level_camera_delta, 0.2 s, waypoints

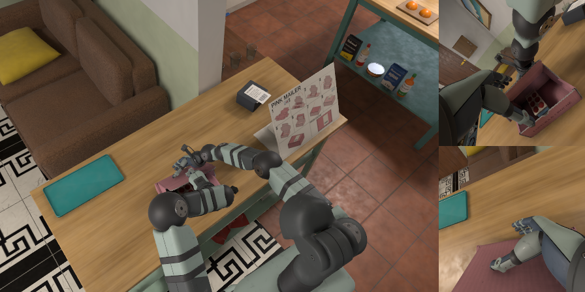R -129 1204 665, -71 52 -48, -8 61 79, 81, tips 13 -6 103, 18 90 104, 3 90 105, -10 90 102. L -22 1085 551, -5 97 24, 51 23 -83, 81, tips 13 10 103, 18 -89 104, 3 -90 106, -10 -90 102. Base. Camera 2120, 4 83 55, 100 -5 0

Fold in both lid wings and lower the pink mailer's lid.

R501500501500500500500t499500499i500500500m500500500r500500500 L529515499499499500500t500500500i500500500m500500500r500500500
